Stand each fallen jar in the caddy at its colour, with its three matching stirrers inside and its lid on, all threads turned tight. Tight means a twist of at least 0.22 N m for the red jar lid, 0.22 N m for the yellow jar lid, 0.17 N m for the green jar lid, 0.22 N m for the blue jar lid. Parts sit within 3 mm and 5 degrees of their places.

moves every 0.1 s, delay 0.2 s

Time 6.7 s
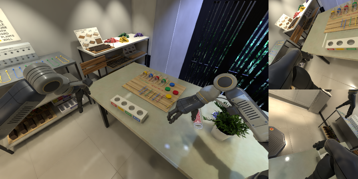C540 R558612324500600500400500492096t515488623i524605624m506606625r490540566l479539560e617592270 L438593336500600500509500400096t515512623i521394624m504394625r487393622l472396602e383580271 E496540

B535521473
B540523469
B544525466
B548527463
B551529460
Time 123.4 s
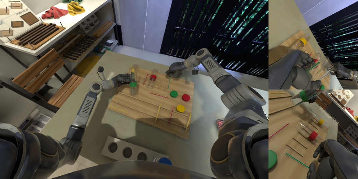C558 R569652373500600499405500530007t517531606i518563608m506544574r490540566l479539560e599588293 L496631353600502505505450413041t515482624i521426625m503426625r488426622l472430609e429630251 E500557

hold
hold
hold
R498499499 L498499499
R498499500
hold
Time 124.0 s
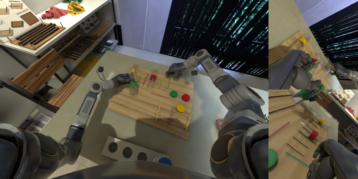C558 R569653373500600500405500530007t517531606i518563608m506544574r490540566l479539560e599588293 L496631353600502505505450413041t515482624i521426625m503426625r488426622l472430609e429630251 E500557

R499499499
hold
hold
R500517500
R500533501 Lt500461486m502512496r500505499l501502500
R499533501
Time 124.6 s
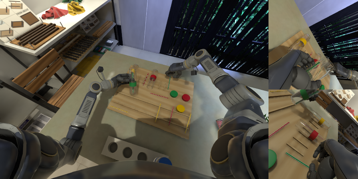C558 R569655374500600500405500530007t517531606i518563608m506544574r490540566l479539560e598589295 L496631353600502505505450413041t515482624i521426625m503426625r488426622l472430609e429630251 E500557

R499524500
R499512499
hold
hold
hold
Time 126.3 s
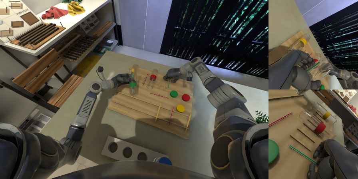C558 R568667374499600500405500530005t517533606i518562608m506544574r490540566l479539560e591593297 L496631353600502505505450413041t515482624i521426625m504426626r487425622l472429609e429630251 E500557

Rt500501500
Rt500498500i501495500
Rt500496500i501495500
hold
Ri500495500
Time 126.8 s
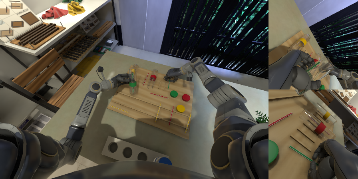C558 R568667374499600500405499530000t517535606i519557608m506544574r490540566l479539560e591593297 L496631353600502505505450413041t515482624i521426625m504426626r487425622l472429609e430630251 E500557

R501501498t500502499i500499499
Rt500505498i500497498m500500497r500501498l500501498
Rt501505498r500500497l501500497
Rm500500497r500500497l501501497
R500500499t500503499m500500497r500500497l501501498
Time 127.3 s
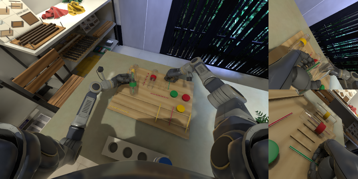C558 R568667374499600500405500530000t517535605i519553607m506544572r490541564l479539558e591593297 L496631353600502505505450413041t515482624i521426625m504426626r487425622l472429609e430630251 E500557

Ri500497499m500500497r500500497l500500498
Rm500500497r500500497l500500498
R500501499t500503499m500500497r500500497l500500498
hold
Rm500500497r500501498l500501498
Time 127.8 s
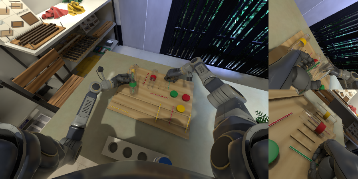C558 R568667374499600500405500530000t518536605i519553607m506544568r490540560l479540554e591593298 L496631353600502505505450413041t515482624i521426625m504426626r487425622l472429609e430630251 E500557

R500500499
hold
Rm500501499r499501499
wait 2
R500494499t501505498i501496498m500500499r500501499l500501499
R500489498t501506498i501495498
R500486498m500500499r500501499
R500485498m500500499r500501499l500500499
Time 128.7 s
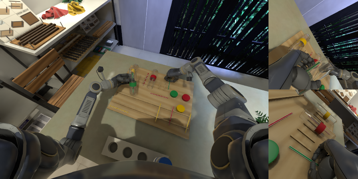C558 R568666374500600500405500530000t518536606i519553607m506545564r490542557l478541552e592593296 L496631353600502505505450413041t515482624i521426625m504426626r487425622l472429609e429630251 E500557

R500485499t501507497i501494497
R499486499
R499491499 Ll501502500
hold
hold
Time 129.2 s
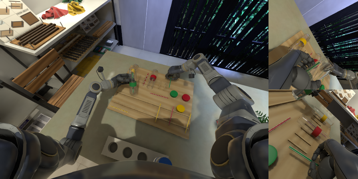C558 R568659374500600500405500530000t518536606i519553608m506545563r490543556l478542551e595591295 L496631353600502505505450413041t515482624i521426625m504426626r487425622l472429609e429630251 E500557

R496477499502499500500
R489454499505498499500e519487491
R477448498511497498500e522488486
R463452497517495497500e518494485
R455456497521494496500e512498487
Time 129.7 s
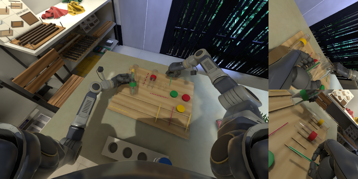C558 R565646374501600506404499528000t518536607i519553608m506545563r490543556l478542551e603587291 L496631353600502505505450413041t515482624i521426625m504426626r487425622l473429609e429630250 E500557

R451459498523493496500e507498492 L499500500
R450460498523492497500e504497497
R451460498523492497500e501496502
R452460498524493496500e498494507
R451460498524493496500e494493511 Lt501461486l499501500
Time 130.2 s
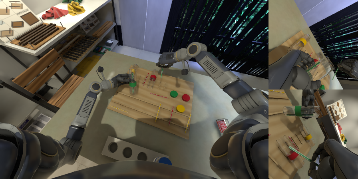C558 R540622375504589545401497514000t518536607i519553608m506545563r490543556l478542551e607585287 L496631353600502505505450413041t515482624i521426625m504426626r487425622l473429609e429630251 E500557

R451461498523492496500e490494515
R451464498522493497500e486496517
R449473497519494497500
R449484495514495498500
R455496494508497499500
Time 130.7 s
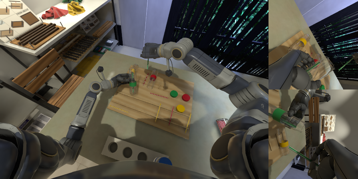C558 R513601375500562579400500500000t518536607i519553608m506545563r490543556l478542551e600582296 L496631353600502505505450413041t515482624i521426625m504426626r487425622l472429609e429630251 E500557

R464504494
R480504496501500500500
hold
hold
R501500498 Lt502461486l500502500
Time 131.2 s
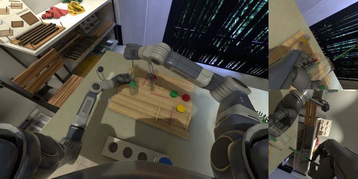C558 R495599373499553585400502497000t518536607i519553608m506545563r490543556l478542551e591586302 L496631353600502505505450413041t515482624i521426625m504426626r487425622l472429609e430630251 E500557

R500503497
R500516488
R500529479
R500531479
R500525484
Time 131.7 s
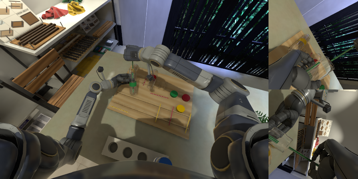C558 R495603371498553585400502497000t518536607i519553608m506545563r490543556l478542551e591589300 L496631353600502505505450413041t515482624i521426625m504426626r487425622l472429609e430630251 E500557

R500514491
R500505496
hold
hold
hold
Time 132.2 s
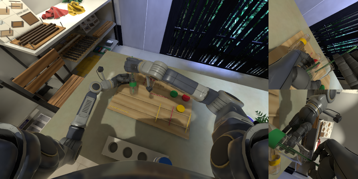C558 R495614364498553585400502497000t518536607i519553608m506545563r490543556l478542551e591598293 L496631353600502505505450413041t515482624i521426625m504426626r487425622l472429609e429630251 E500557

hold
hold
R501499499
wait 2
R500500499
hold
Rt500507497i500496500
Rt501499506i499507511m500497510
Rt500481516i498527518m498506539r500499502l501499501
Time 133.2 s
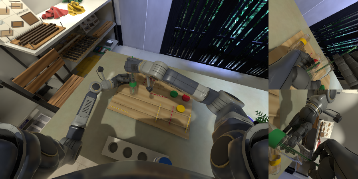C558 R495614364498553585400502497000t518536607i519553608m506545563r490543556l478542551e592598293 L496631353600502505505450413041t515482624i521426625m504426626r487425622l472429609e429630251 E500557

Rt498460518i501544515m499539559r500498506l500499501
Rt496459511i503542506m498564550r500498508l500499504
Rt500472502i505525500m500556525l501498505
Rt499486498i505509498m503531503r500499505l501499504
Rt500492498i503505499m502510499r500500502
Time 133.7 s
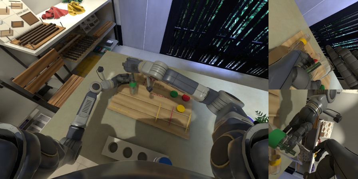C558 R495614364498553585400502497066t516503625i519594627m504575622r490541561l478541552e591598293 L496631353600502505505450413041t515482624i521426625m504426626r487425622l472429609e429630251 E500557

Rr500500502l500500502
hold
Rl500500502
R500495502t500513502i501492501m500492500l500500502e501494505
R500486506t500517502i500488501m500488500e501487510
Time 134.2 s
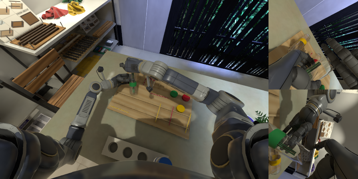C558 R495614364498553585400502497096t515487623i523604625m506606625r490541566l478539558e592598293 L496631353600502505505450413041t515482624i521426625m504426626r487425622l472429609e429630251 E500557

R512482509t500515501i500490500m500488500e509483505
R533484508t500505500m500489500e524480493
R550489504498502502500t500503500i500497499m500495500e536481480
R558496498493506504500t500501500m500495500e536485472
R556505491487511506500t500502500i500501500m500499500r500500499l501500500e529494469 L503491499
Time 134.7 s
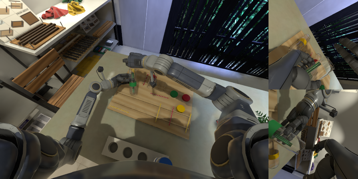C558 R502608368499553585400502497073t515504625i523591626m506593625r490541566l478539559e597591294 L496631353600502505505450413041t515482624i521426625m504426626r487425622l472429609e430630251 E500557

R548515485483516508500t500506500i500499500m500497500r500500498l501500499e519504470 L507479501501500499500
R542521481480518509500t500499500i500501500m500499500r500499500l501500500e514510470 L512468503503500500500
R541523480479518510500t500504500i500497500m500497500r500500499l500500499 L514462504503499500500
R542523480478518510500t500499500i500501500m500499500r500500501l500500501 L515459504503499500500
R542523480478518510500t500504500i500499500m500498500r500500499l500500499 L516458504503500499500
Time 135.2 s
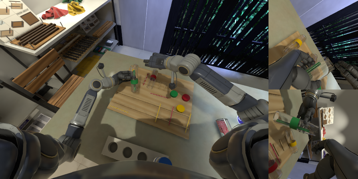C558 R533614362509576564403491524067t515507625i523590626m506588625r490540566l479539559e613592273 L500621354600502505505453412041t515482624i521426625m504426626r487425622l472429609e426628256 E500557

R542523480479519510500t500497500m500501500r500500501l500500501 L516458504503500499500
R542524481479519509500e506503476 L515460503503500500500
R542525481479518509500m500502500e505501478 L513463503503500500500
R543527481479518510500e503502480 L511468503502499499500
R535534484482515508500e499507483 L509473502502499499500
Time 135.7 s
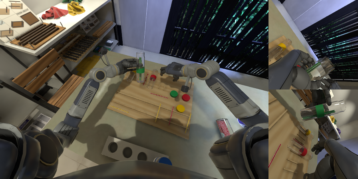C558 R557629350508597525420491560067t515506625i523589626m506588625r490540566l479539559e616595258 L508599357600502505506457410041t515482624i521426625m504426626r487425622l472429609e422622271 E500557

R523543489488510505500e494513488 L508477501
R511544494494505503500e491516493 L505484501501500500500t501461486i500519496m501512496l501502500
R504538497e491514496 L501493500
R500525499 L499498499
R499510499
